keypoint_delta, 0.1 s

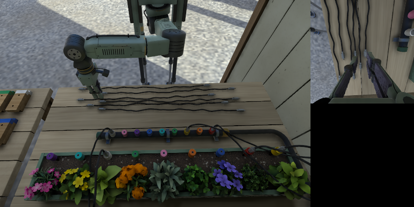R -282 589 459, 1 100 -2, -2 -2 -100, 24. Base. Camera 716, -2 83 55, 100 2 0

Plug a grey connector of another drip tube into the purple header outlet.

R498509483498498505497500505 B500500500
